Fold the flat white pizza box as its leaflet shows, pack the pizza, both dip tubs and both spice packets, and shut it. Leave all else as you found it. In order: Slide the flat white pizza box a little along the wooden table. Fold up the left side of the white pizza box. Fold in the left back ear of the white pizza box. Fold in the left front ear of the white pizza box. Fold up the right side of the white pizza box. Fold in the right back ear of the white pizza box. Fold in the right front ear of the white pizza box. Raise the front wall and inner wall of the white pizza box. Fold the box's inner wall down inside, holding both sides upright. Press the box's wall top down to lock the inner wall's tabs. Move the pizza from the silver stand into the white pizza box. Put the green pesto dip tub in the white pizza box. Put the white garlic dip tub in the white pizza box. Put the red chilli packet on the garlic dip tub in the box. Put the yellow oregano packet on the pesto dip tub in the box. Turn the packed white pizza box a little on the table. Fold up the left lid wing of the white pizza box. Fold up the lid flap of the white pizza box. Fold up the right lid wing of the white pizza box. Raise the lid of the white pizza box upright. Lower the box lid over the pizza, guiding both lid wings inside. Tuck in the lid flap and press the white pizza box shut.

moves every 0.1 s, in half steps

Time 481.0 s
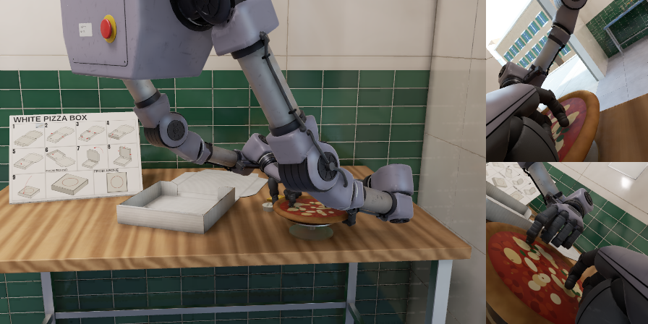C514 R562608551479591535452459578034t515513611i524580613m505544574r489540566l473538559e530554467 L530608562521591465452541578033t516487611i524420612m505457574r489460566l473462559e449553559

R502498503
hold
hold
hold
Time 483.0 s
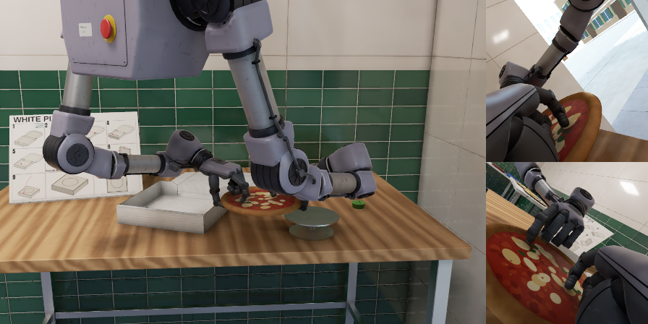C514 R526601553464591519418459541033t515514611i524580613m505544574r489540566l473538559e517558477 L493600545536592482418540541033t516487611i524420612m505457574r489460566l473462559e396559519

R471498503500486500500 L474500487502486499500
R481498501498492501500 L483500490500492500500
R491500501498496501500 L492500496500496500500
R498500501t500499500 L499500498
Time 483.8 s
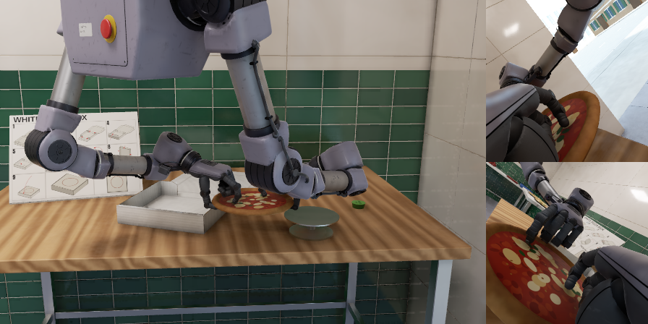C514 R521600553462591515416459535034t515513611i524580613m505544574r489540566l473538559e515558480 L489600543538591485416541535033t515486611i524420612m505457574r489460566l473462559e391556514

Rt500501501
Lt501500500 B501501501
B501502503
Rt500501500 B501503506
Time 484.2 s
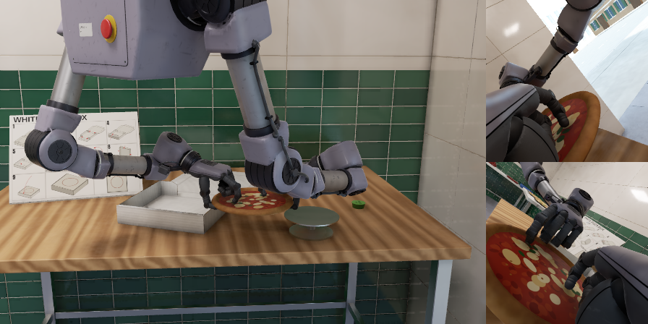C514 R521600554462591515416459534034t515513612i524580613m505544574r489540566l473538559e515558480 L489600544538591485415541535033t516486611i524420612m505457574r489460566l473462559e390556514

B502505509
Rt500501499 Lt499500500 B502506511
B503507512
B503508514
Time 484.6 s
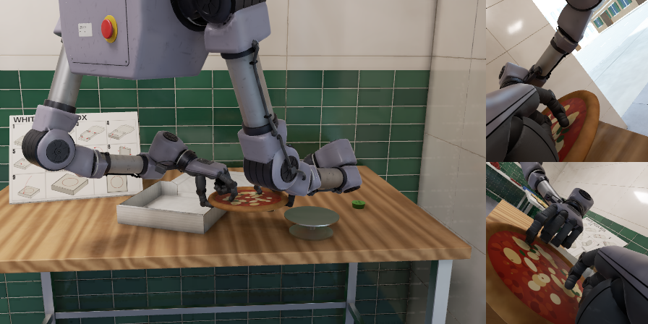C514 R518600558461591514415459532034t515513611i524580613m505544574r489540566l473538559e514558485 L486600547538591486414541532033t516487611i524420612m505457574r489460566l473462559e389556515

B503509515
Lt500500499 B503509516
B504509517
B504510517
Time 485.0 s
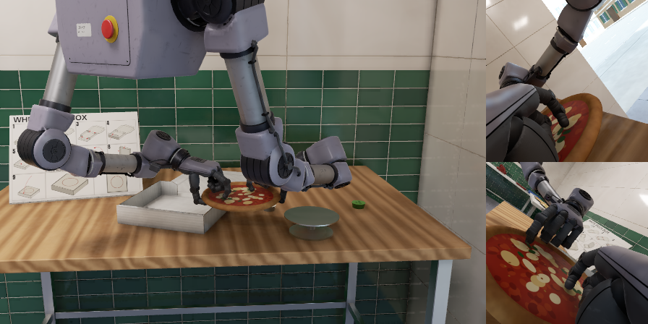C514 R512600566461591512413459528033t515513611i524580613m505544574r489540566l473538559e512558492 L481600553539591488413541528034t515487611i524420612m505457574r489460566l473462559e386556516

B503509515
B503509515
B503508514
Lt500499500 B503507512
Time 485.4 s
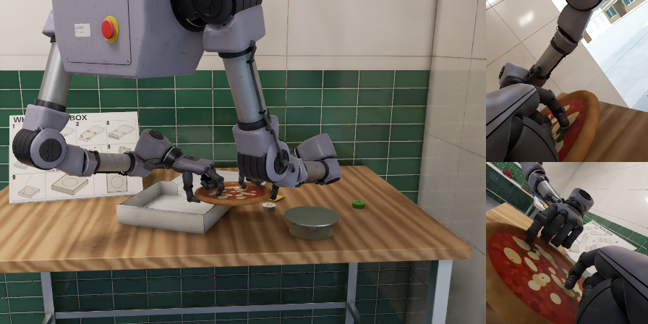C514 R507600572460591510412459524033t515514611i524580613m505544574r489540566l473538559e510558499 L477600558539591490412541524034t515487611i524420612m505457574r489460566l473462559e383556517

B502506510
L500500500 B502504508
B501503506
hold
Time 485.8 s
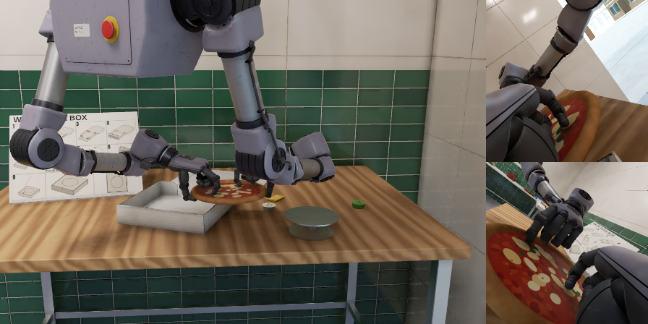C514 R504600576460591509411459521033t515513611i524580613m505544574r489540566l473538559e509558502 L474600561540591491411541521033t515487611i524420612m505457574r489460566l473462559e381556517

B500501501
B501501502
B502503505
B502504508
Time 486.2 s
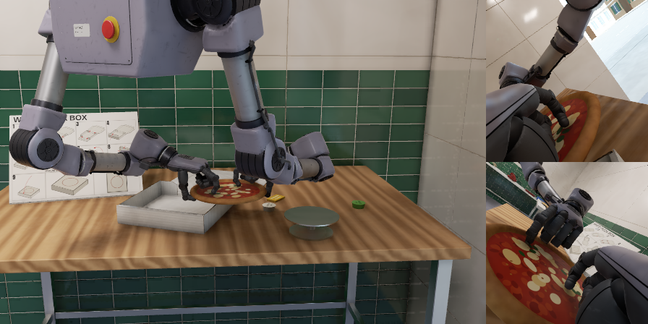C514 R503600577460591509411459521033t515513611i524580613m505544574r489540566l473538559e509558504 L473600562540591491411541521033t515486611i524420612m505457574r489460566l473462559e381556518

B502506510
Lt500500501 B502507512
B503508514
B504509516
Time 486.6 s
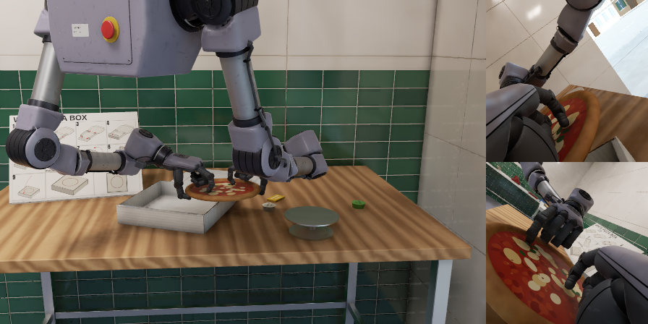C514 R499600582459591508411459517033t515513611i524580613m505544574r489540566l473538559e507558508 L469600566540591492410541517034t515487612i524420612m505457574r489460566l473462559e379556518

B504509516
Rt501500499 B503509516
Lt501499499 B503509516
B503509516
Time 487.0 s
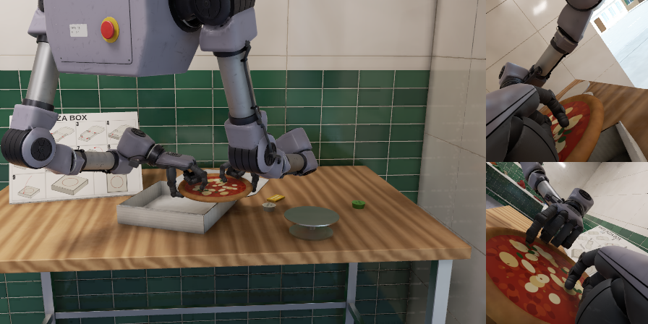C514 R493600587459591506410459513033t516513611i524580613m505544574r489540566l473538559e504558515 L465600570540591494410541513034t515487612i524420612m505457574r489460566l473462559e375556518

B504509516
Rt499500500 B503508515
Rt499500501 B503507512
B502506510
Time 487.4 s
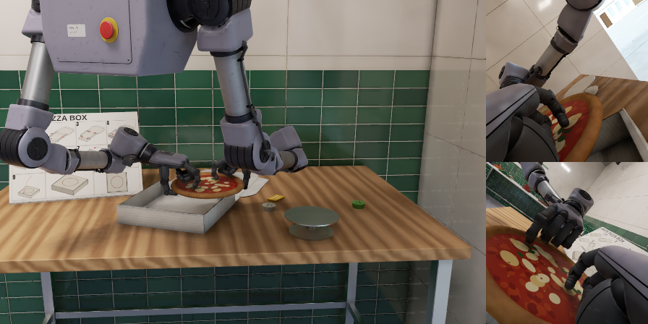C514 R486600594459591504409459509034t516513611i524580613m505544574r489540566l473538559e502558521 L459600575540591496409541509033t516487611i524420612m505457574r489460566l473462559e373556519

B502505508
Lt499500499 B501503505
B500501502
Lt499500500 B500501501
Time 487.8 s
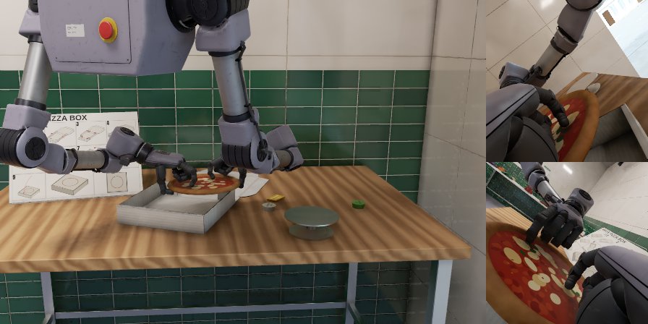C514 R484600596459591503409459507034t515513611i524580613m505544574r489540566l473538559e500558524 L456600577540591497409541507033t516487611i524420612m505457574r489460566l473462559e372556519

B501502503
B502503506
B502505509
B502507512
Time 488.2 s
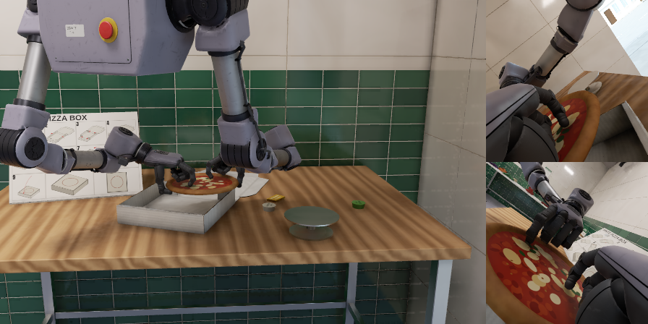C514 R482600598459591502409459506034t515513611i524580613m505544574r489540566l473538559e499558526 L455600578541591498409541506033t515487611i524420612m505457574r489460566l473462559e371556519

B503508514
B503508515
B504509516
B504509516
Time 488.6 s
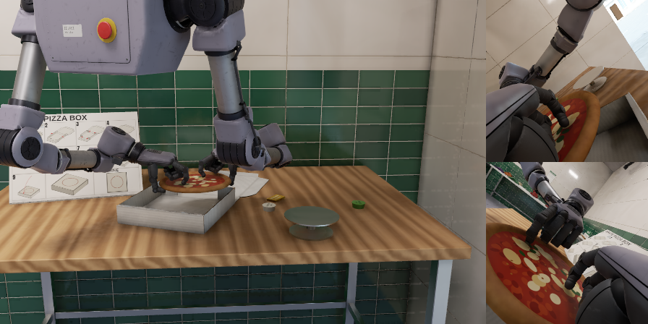C514 R476600602459591501409459502034t515513611i524580613m505544574r489540566l473538559e496558532 L450600581541591499409541502033t515487611i524420612m505457574r489460566l473462559e368556519

Rt500501499 B503509516
B503509515
B503508514
B503506512
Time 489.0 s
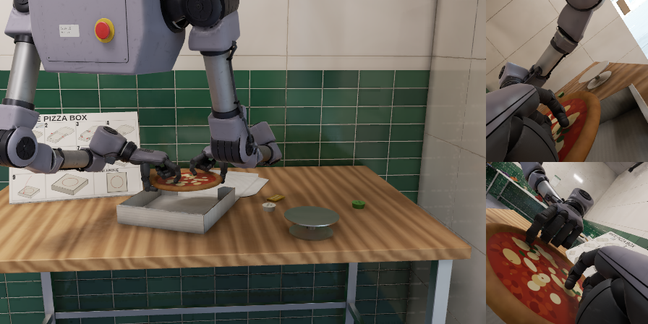C514 R468600607459591499409459498033t516514611i524580613m505544574r489540566l473538559e492558538 L443600586541591501409541497033t515487611i524420612m505457574r489460566l473462559e365556519

Rt499500500 Lt501499500 B502505509
B501504506
hold
hold
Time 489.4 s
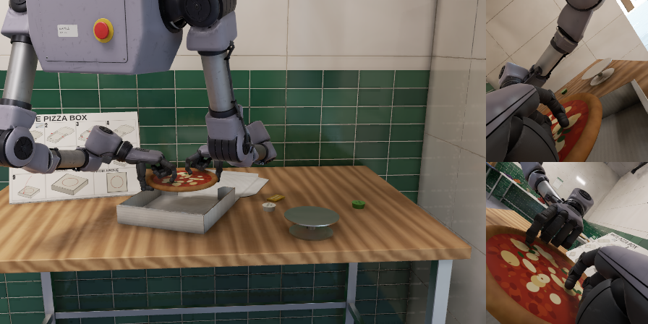C514 R465600610459591498409459496033t515513611i524580613m505544574r489540566l473538559e491558540 L440600587540591502409541496033t516487611i524420612m505457574r489460566l473462559e364556519

hold
hold
hold
R497514500t501500500 L497514500t499500500
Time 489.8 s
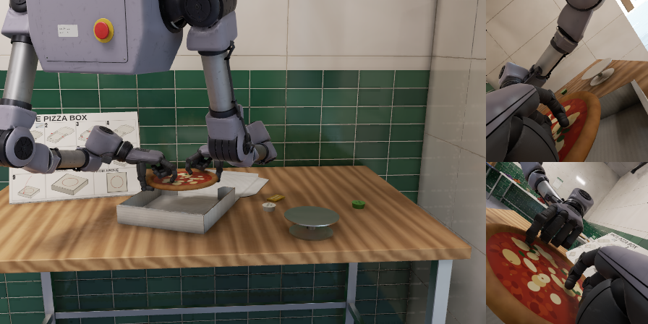C514 R465600609459591498409459496033t515513611i524580613m505544574r489540566l473538559e491558540 L441600587541591502409541496033t516486611i524420612m505457574r489460566l473462559e364556519

R496532498 L497532500
R496550498 L497550500
R500562500500502500500 L497562500
R500558500t500500501 L498558501
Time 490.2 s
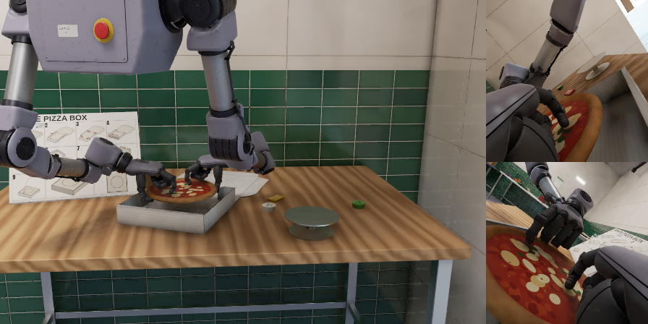C514 R465610609458591498409458496034t516513611i524580613m505544574r489540566l473538559e491557542 L440610587541591502409541496033t515487611i524420612m505457574r489460566l473462559e365557520

R500550500 L500550500
R500532500 L500532500
R501520502t500501500 L500520500
R504508502 L497508500
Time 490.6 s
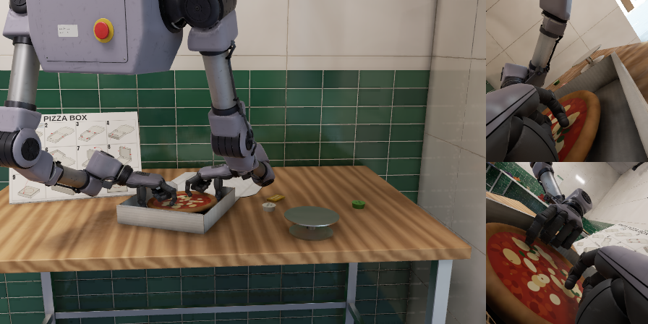C514 R465619609458591498409458497034t516513612i524580613m505544574r489540566l473538559e493556544 L440619587541591502409541496033t515487611i524420612m505457574r489460566l473462559e366558522

R507502503t500499502i500502502 L493502497t500501502i500499503
R509496506t500498503 L491496494t500502503i500498503
R509492506i500501502 L491492494500502500500i500499502
R508490504t499497504i500502504 L492490496t500504505i500497504
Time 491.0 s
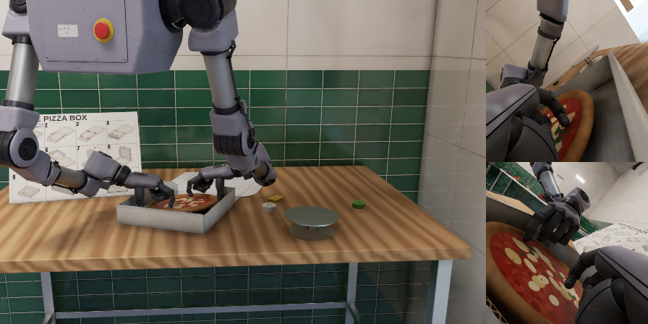C514 R466618610459591498409459497037t515511614i524582615m505544574r489540566l473538559e494555545 L438618586541591502409541496037t515489614i524419615m505457574r489460566l473462559e365557521

R506490505i500501502 L493490497t500502503i500499502
R505490504t499494507i500504506 L495492496t500504506i500496506
R505490504t500497503i500501502 L497492495t500501501i500499502
R505492504t500496505i500504506 L497492495t500503505i500496506
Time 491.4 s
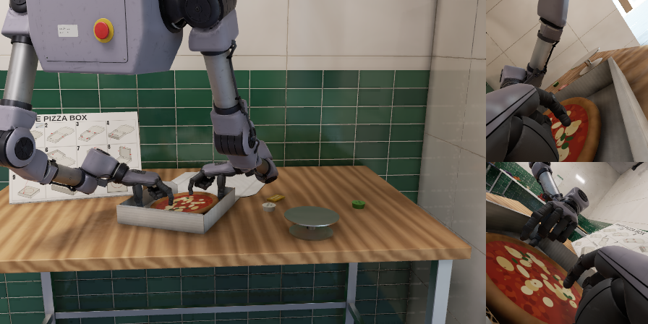C514 R468616611459591498409459497044t514506621i524586621m505544574r489540566l473538559e494555546 L437616585541591502409541497042t515493620i524415620m505457574r489460566l473462559e363557520

R505494504t501500501i500502502 L495494496t500501502i500499502
R507494503t501499503i500504505 L493494497t500503504i500496504
R508494504t501502501i500502502 L492494496
R508490504t501501501 L492490496i500498502
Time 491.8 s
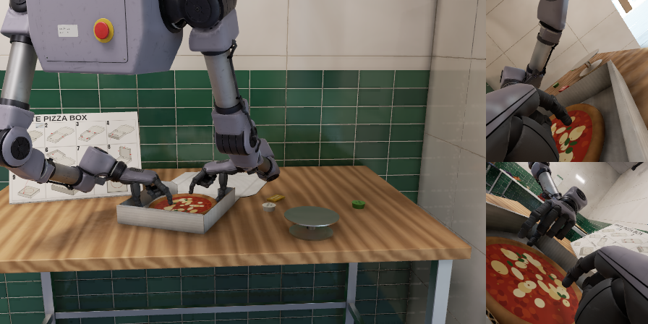C514 R469615612459591498409459497049t515503623i524590625m505544574r489540566l473538559e495555546 L436615584541591502409541497046t515495623i524411624m505457574r489460566l473462559e362556519

R507486503t500500501 L493486497t500501501
R504490502 L496490498
Rt499498500
hold
hold
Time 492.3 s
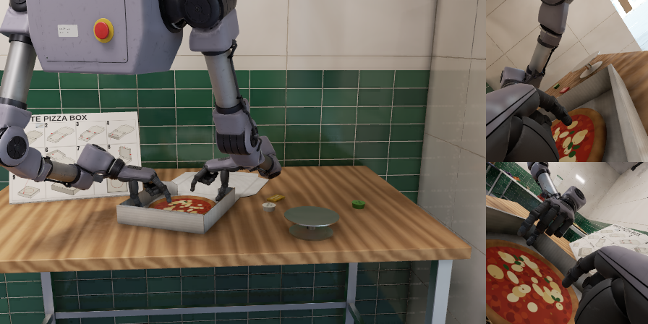C514 R470613612459591498409459497049t515503624i524590625m505544574r489540566l473538559e495555546 L435613584541591502409541497049t514497624i524410626m505457574r489460566l473462559e360555518

R493472500500498490500 L506472501499498508500
R487444499502498482500 L511444502498498518500
R485434496502500479500 L512434504499498520500
R488440494501500480500 L512440504498500518500
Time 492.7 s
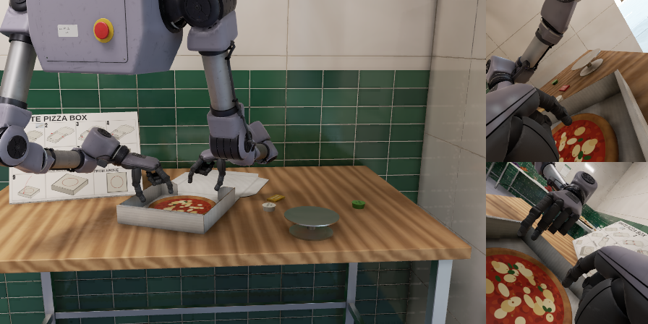C514 R468603612469595499405469496049t515503624i524590625m505544574r489540566l473538559e491557541 L436603584531595502405531495049t514497624i524410626m505457574r489460566l473462559e361555517

R493464497 L507464503498500511500
R498488501 L501488502
hold
R499500498500500500500
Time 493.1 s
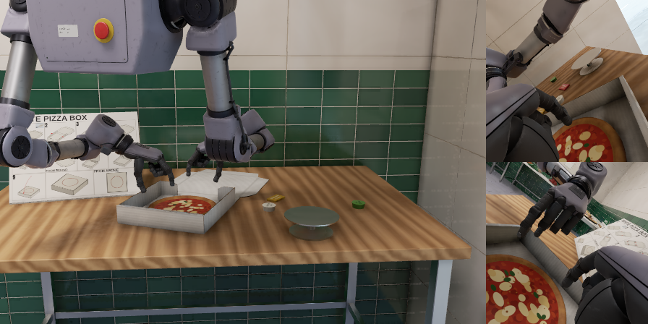C514 R468599612474597499404474495049t515503624i524590625m505544574r489540566l473538559e489558541 L437599584526597501404526495049t514497624i524410626m505457574r489460566l473462559e363555517

hold
hold
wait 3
L502500499
hold
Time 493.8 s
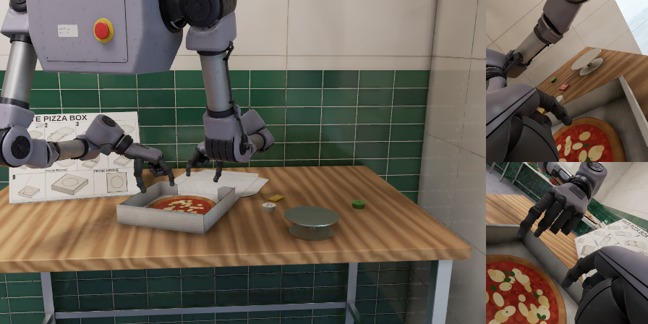C514 R467599611474597499404474495049t515503624i524590625m505544574r489540566l473538559e489558540 L437599584526597501404526495049t514497624i524410626m505457574r489460566l473462559e363555517

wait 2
Ri500501500
Rt500497501i500505501
Rt500491500i501510500
Rt500488499i501512499
Rt501489498i501509498
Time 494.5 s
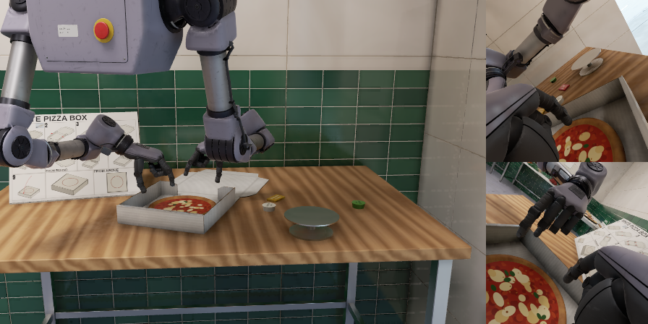C514 R467599611474597499404474495062t515495624i525600625m505544574r489540566l473538559e489558540 L437599584526597501404526495049t514497624i524410626m505457574r489460566l473462559e363555517

Ri501505499
hold
Rt500499500
hold
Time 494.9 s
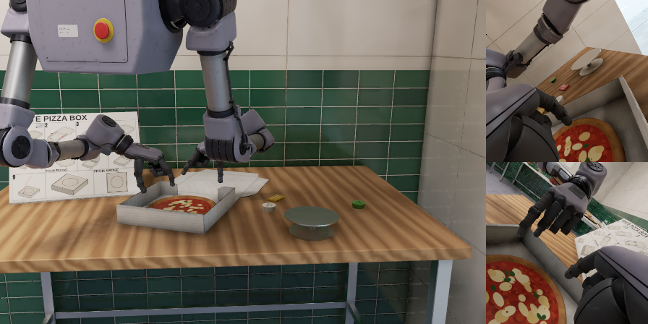C514 R467599611474597499404474495072t515488623i526605624m505544574r489540566l473538559e489558540 L437599584526597501404526495049t514497624i524410626m505457574r489460566l473462559e363555517

R502502499t500506501i500496501
R511502495499502498500t500510501i499491501 L496500501501500502500
R525500490499508498500t500512501i499489501 L490498502501502502500
R547502484498516497500t500511500i499489500 L482496503500504503500
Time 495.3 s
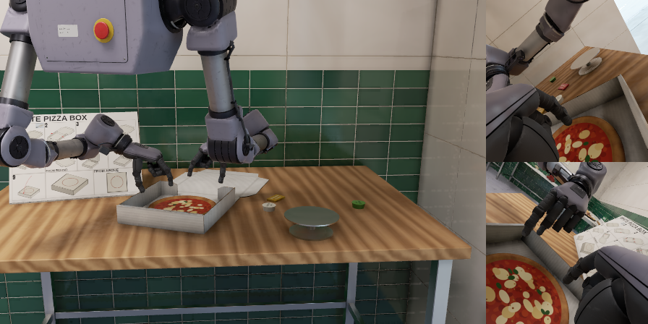C514 R471599610475597500403475500055t515499624i525594626m505544574r489540566l473538559e491558539 L435599584525597501403525496049t514497624i524410626m505457574r489460566l473462559e362555517

R569502476498522497500t499511500i499490500 L476494504501504504500
R586502469497528495500t499506500i499495500 L470494506502506506500
R597504464497530495500t500506500i500495500 L466494507500506507500
R600504464497532495500 L463494506500506507500
